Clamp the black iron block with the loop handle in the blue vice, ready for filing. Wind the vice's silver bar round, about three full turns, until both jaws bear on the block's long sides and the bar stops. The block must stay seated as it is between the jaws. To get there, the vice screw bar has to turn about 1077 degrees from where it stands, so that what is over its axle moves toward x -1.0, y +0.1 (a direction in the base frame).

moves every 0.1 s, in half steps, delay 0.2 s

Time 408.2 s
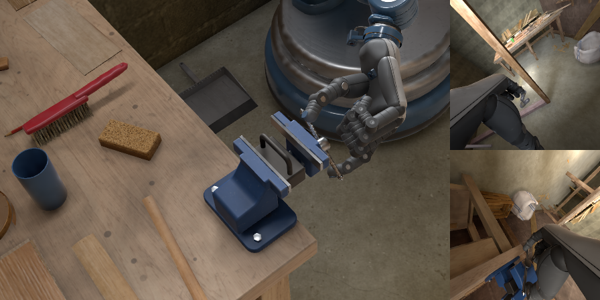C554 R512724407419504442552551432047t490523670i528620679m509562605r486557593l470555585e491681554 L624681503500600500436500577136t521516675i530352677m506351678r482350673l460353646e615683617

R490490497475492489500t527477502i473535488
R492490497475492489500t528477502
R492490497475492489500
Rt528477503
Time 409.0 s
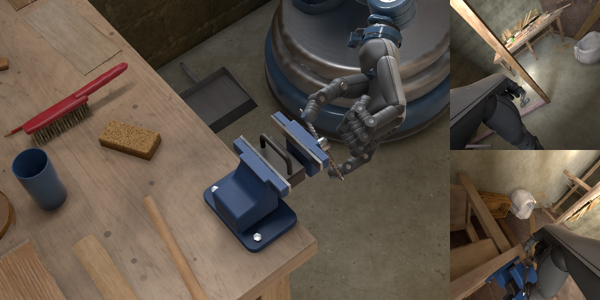C554 R512724407419504442553549430047t490523670i527620679m509562605r486557593l470555585e491681554 L624681503500600500436500577136t521516675i530352677m506351678r482350673l460353646e615683617

R490488497475492491500
hold
hold
R490490497475492491500
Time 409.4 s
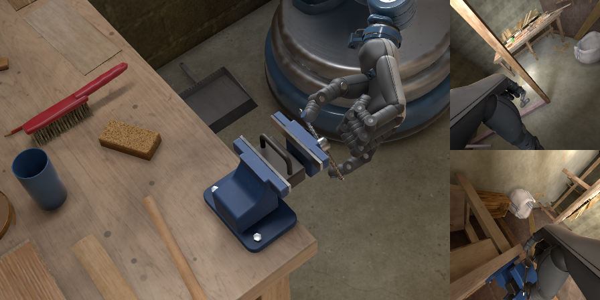C554 R512724407419504442553547429047t490523670i527620679m509562605r486557593l470555585e492681555 L624681503500600500436500577136t521516675i530352677m506351678r482350673l460353646e615683617

Rt527477502
Rt528477502
R490488497475492493500
hold
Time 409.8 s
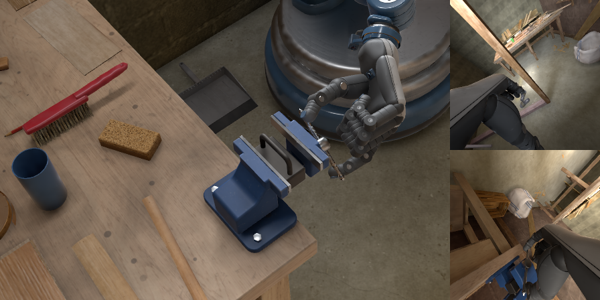C554 R512724407419505442553546429047t490523670i527620679m509562605r486557593l470555585e492681555 L624681503500600500436500577136t521516675i530352677m506351678r482350673l460353646e615683617

R490488497475492493500
R490490497475492493500
Rt528477503
R490488499475492495500t529478503
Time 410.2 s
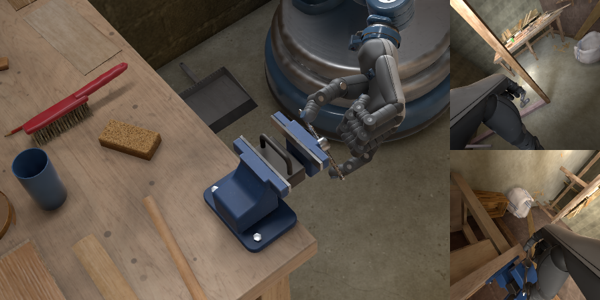C554 R512724407419505442554544428047t490523670i527620679m509562605r486557593l470555585e492681555 L624681503500600500436500577136t521516675i530352677m506351678r482350673l460353646e615683617

R490488499475490495500t529477503
R490488499475490493500
hold
hold
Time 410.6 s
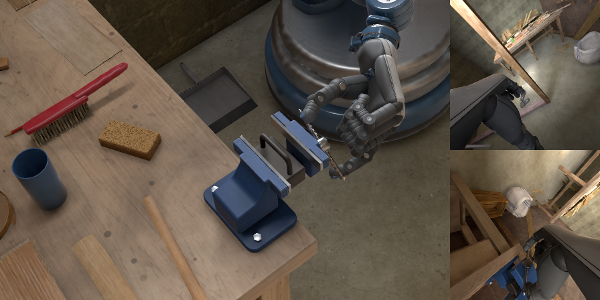C554 R512724407419505442554542428047t489523670i527620679m509562605r486557593l470555585e492681556 L624681503500600501436500577136t521516675i530352677m506351678r482350673l460353646e615683617

R490488499475490495500
hold
R490488499
R490488499475490495500
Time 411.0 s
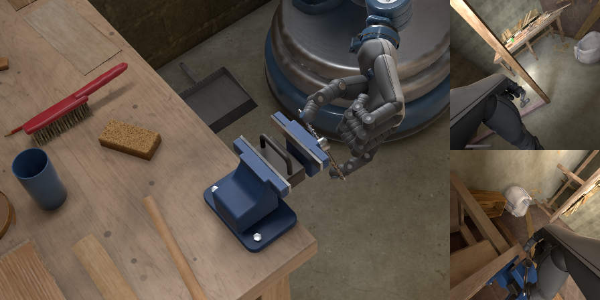C554 R512724407419505442555540427047t488523670i526620679m509562605r486557593l470555585e492681556 L624681503500600500436500577136t521516675i530352677m506351678r482350673l460353646e615683617

hold
hold
R488488499477490496500t530477503
R490488499475490497500
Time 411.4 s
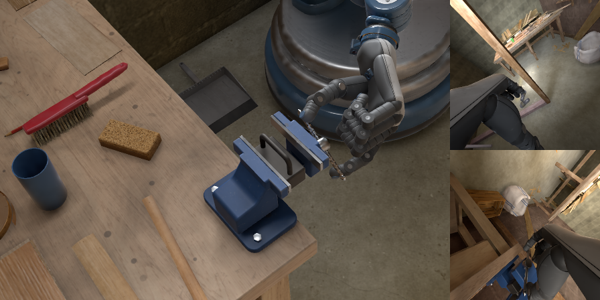C554 R512724407419506442555538426046t488523670i526620679m509562605r486557593l470555585e492681557 L624681503500600500436500577136t521516675i530352677m506351678r482350673l460353646e615683617

hold
Rt530477503i473534488
R490486499475490497500t529477503i475535488
hold
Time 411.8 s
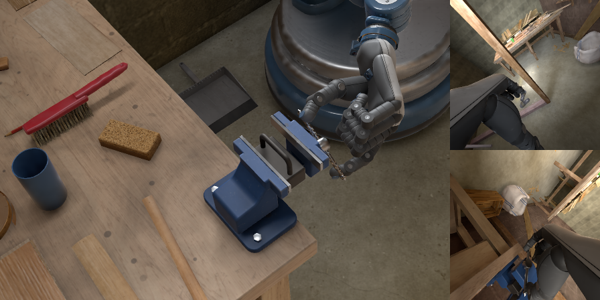C554 R512725407419506442556537426046t487523669i526620679m509562605r486557593l470555585e493681557 L624681503500600500436500577136t521516675i530352677m506351678r482350673l460353646e615683617

hold
R490486499
R490486499476490499500
Ri475534488
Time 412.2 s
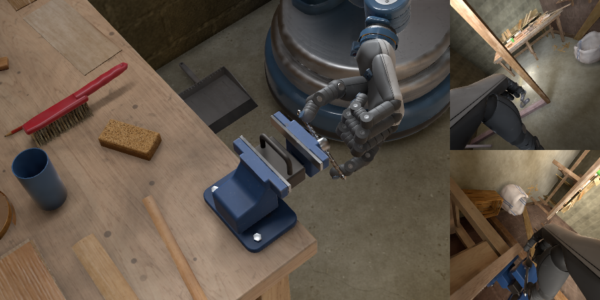C554 R512725407419506442556535425046t487523669i525620679m509562605r486557593l470555585e493681557 L624681503500600500436500577136t521516675i530352677m506351678r482350673l460353646e615683617

hold
R490486499478490498500
R490486499476490499500
hold
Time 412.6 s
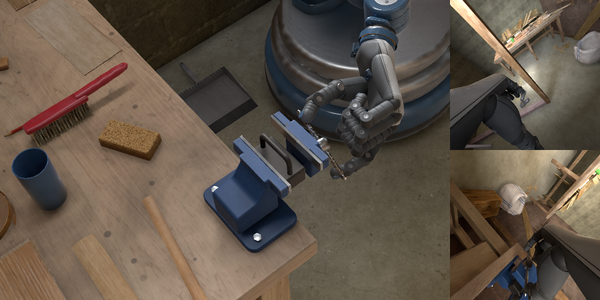C554 R512725407419506442556534424046t486523669i525620679m509562605r486557593l470555585e493681557 L624681503500600500436500577136t521516675i530352677m506351678r482350673l460353646e615683617

hold
R490484499478490500500
R488484499476490501500i474535488
hold
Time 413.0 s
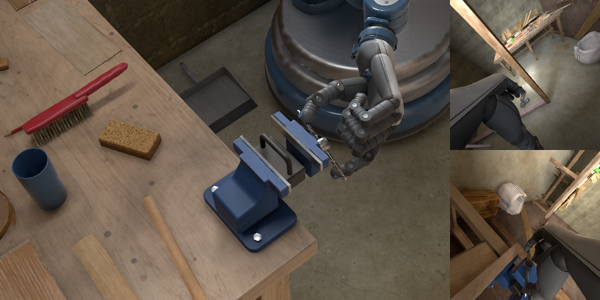C554 R512725407419507442557532424046t486523669i525620678m509562605r486557593l470555585e493682558 L624681503500600500436500577136t521516675i530352677m506351678r482350673l460353646e615683617

R488484499478490500500
R490484499478492500500
R490484499476490501500
hold
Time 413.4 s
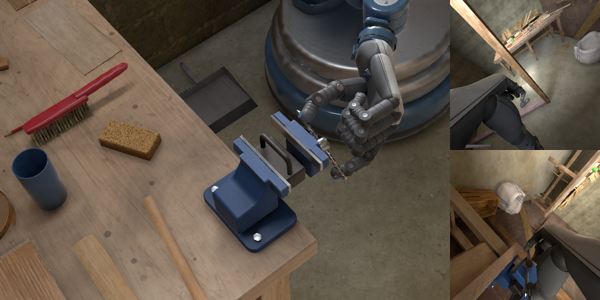C554 R512725407419507442557530423046t486523669i525620679m509562605r486557593l470555585e493682558 L624681503500600500436500577136t521516675i530352677m506351678r482350673l460353646e615683617

hold
R488484499478492500500i475535488
hold
R488484499476490503500
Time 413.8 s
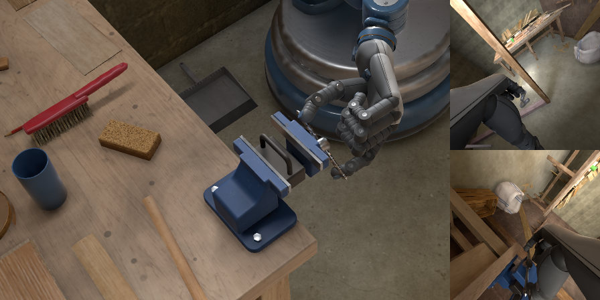C554 R512725407419507442557528423046t486523669i525620679m509562605r486557593l470555585e493682558 L624681503500600500436500577136t521516675i530352677m506351678r482350673l460353646e615683617

hold
R490484499478492502500
R490484499478492502500
hold
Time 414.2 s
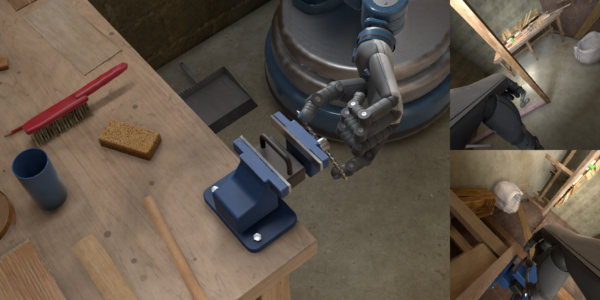C554 R512725407419507442558526423046t486524669i525620679m509562605r486557593l470555585e493682559 L624681503500600501436500577136t521516675i530352677m506351678r482350673l460353646e615683617

R488484499478490502500
Rt530476503
R488484499476492503500i474534488
Rt530477503
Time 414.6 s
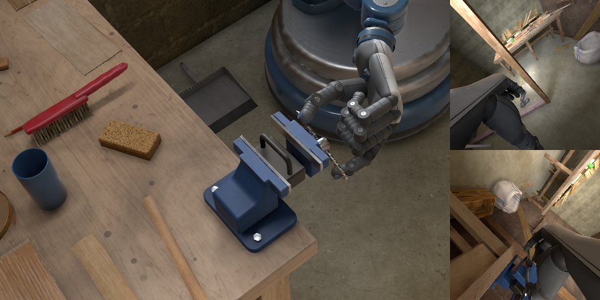C554 R512725407419507442558525422046t486524669i525620679m509562605r486557593l470555585e493682559 L624681503500600500436500577136t521516675i530352677m506351678r482350673l460353646e615683617

R488484499478492502500i475534488
R490484499478492502500
hold
R488484499478492504500
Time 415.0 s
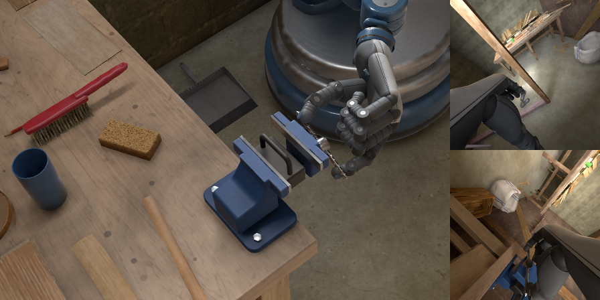C554 R512725407419507442558523422046t486523669i525620679m509562605r486557593l470555585e494682559 L624681503500600501436500577136t521516675i530352677m506351678r482350673l460353646e615683617

R488484499476492505500
Ri474534488
R488484499478492502500
hold
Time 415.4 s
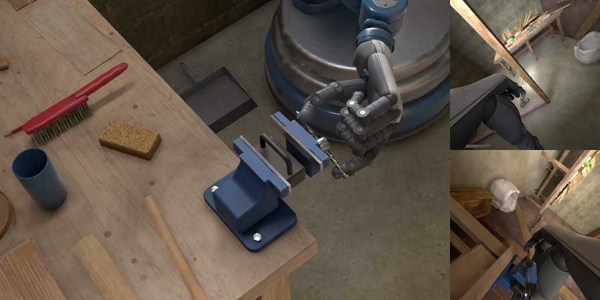C554 R512725407419507442558521422046t486523669i525620679m509562605r486557593l470555585e494682559 L624681503500600500436500577136t521516675i530352677m506351678r482350673l460353646e615683617

R488484499478492504500
R488484499476492505500
Ri474535488
R488484499478492504500
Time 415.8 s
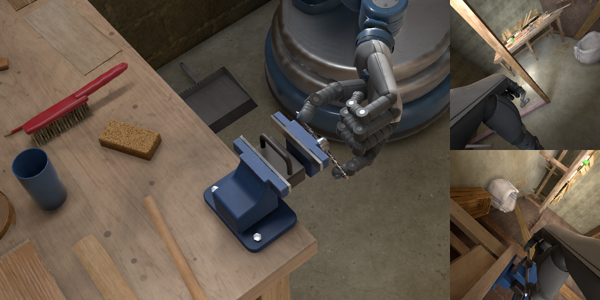C554 R512725407419507441559520421046t486523669i525620679m509562605r486557593l470555585e494682559 L624681503500600500436500577136t521516675i530352677m506351678r482350673l460353646e615683617

R488484499478492504500
hold
R488484499478492504500
hold
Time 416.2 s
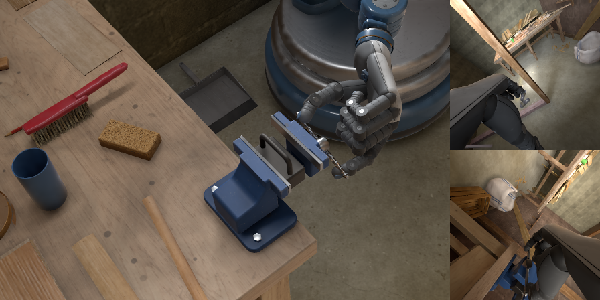C554 R512725407419507441559518421046t486523669i525620679m509562605r486557593l470555585e493682559 L624681503500600500436500577136t521516675i530352677m506351678r482350673l460353646e615683617

R488484499478492504500
R488484499476492505500
hold
R490484499478494504500
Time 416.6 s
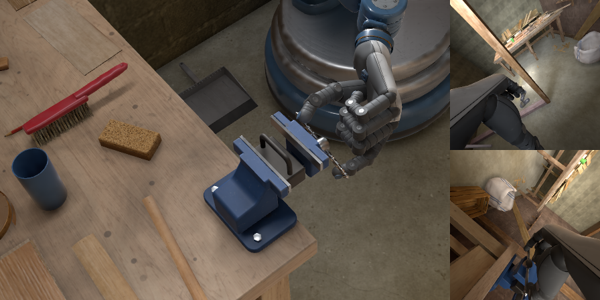C554 R512725407419507441559517421047t486523669i524620679m509562605r486557593l470555585e493682559 L624681503500600500436500577136t521516675i530352677m506351678r482350673l460353646e615683617

hold
R488484499480494504500i474534488
hold
Ri474533488
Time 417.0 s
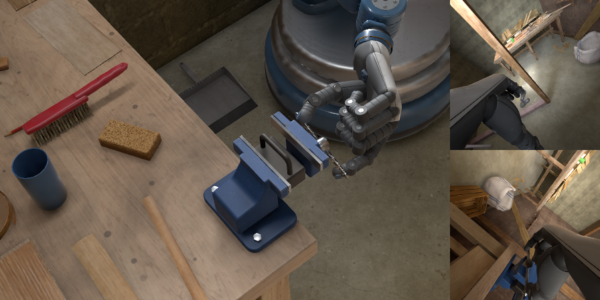C554 R512725407420506441559516421047t486523669i524621679m509562605r486557593l470555585e493682559 L624681503500600500436500577136t521516675i530352677m506351678r482350673l460353646e615683617

hold
hold
R490484499478494502500
Rt530478503i475532488
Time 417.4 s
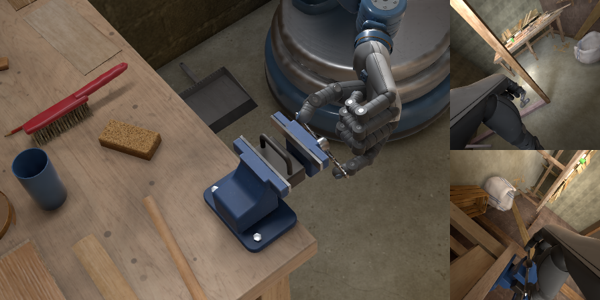C554 R512725407420506441559516421047t487523669i523621679m509562605r486557593l470555585e493682559 L624681503500600500436500577136t521516675i530352677m506351678r482350673l460353646e615683617

Rt530477503
R490484499478494500500t530478503
Rt529477503
Rt530478503
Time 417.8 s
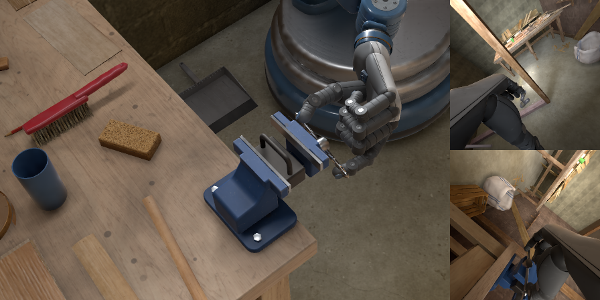C554 R512725407420506441559515421047t487523669i523621678m509562605r486557593l470555585e493682559 L624681503500600500436500577136t521516675i530352677m506351678r482350673l460353646e615683617

Rt530477503
R488484499478494502500t530478503
hold
R488484499478494502500
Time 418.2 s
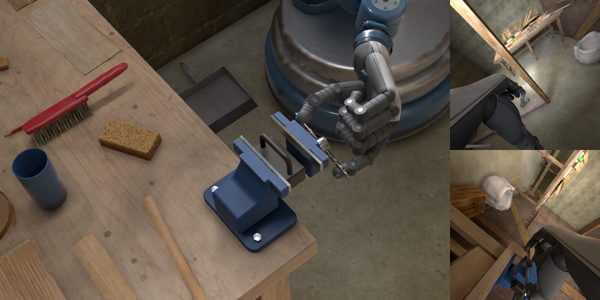C554 R512725407420506441559514421048t487522669i523621678m509562605r486557593l470555585e493682559 L624681503500600500436500577136t521516675i530352677m506351678r482350673l460353646e615683617

hold
R488482499478494502500
hold
R488484499478494502500
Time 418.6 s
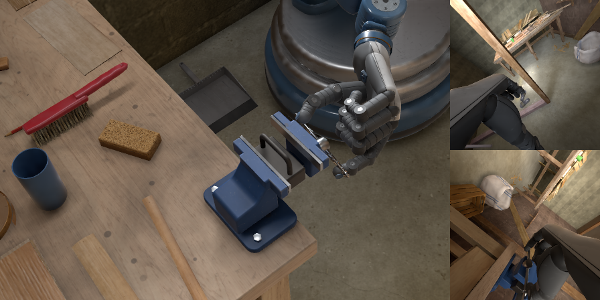C554 R512725407420506441559512421047t487523669i523621678m509562605r486557593l470555585e493682559 L624681503500600501436500577136t521516675i530352677m506351678r482350673l460353646e615683617

R488482499478494502500
R488482499478494502500
hold
R488482499478494502500
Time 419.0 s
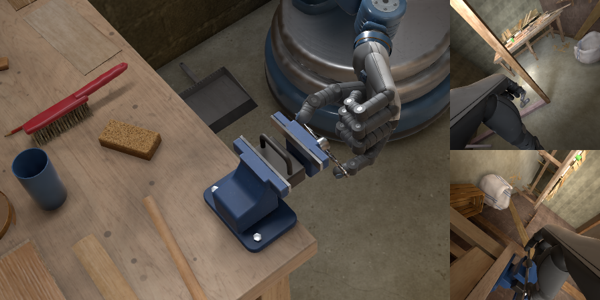C554 R512725407420506441560511420047t487523669i523621678m509562605r486557593l470555585e493681559 L624681503500600501436500577136t521516675i530352677m506351678r482350673l460353646e615683617

R488482499478494500500
R488482499478494500500
hold
R488484499478494502500
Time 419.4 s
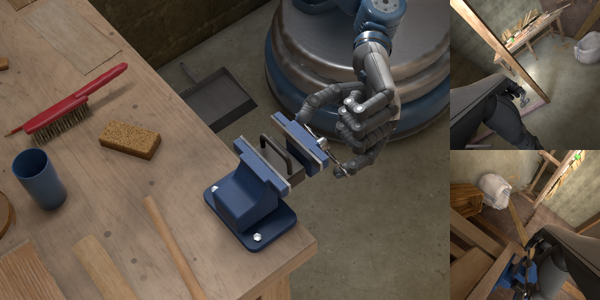C554 R512725407420506441560509420047t487523669i524621678m509562605r486557593l470555585e493681559 L624681503500600500436500577136t521516675i530352677m506351678r482350673l460353646e615683617

R488484499476494503500
hold
R488482499478494502500
R488482501478494502500
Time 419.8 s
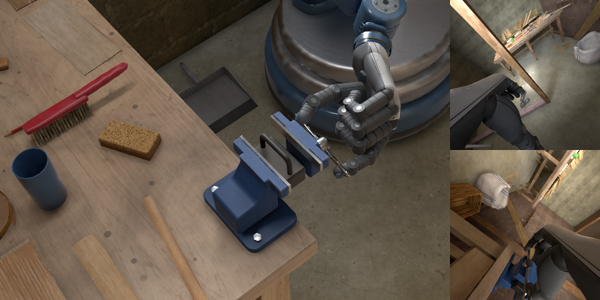C554 R512726407420506441560508420047t487523669i524621678m509562605r486557593l470555585e493681559 L624681503500600500436500577136t521516675i530352677m506351678r482350673l460353646e615683617

R488484501476494503500
hold
R488482501478494502500
R488484501478494502500
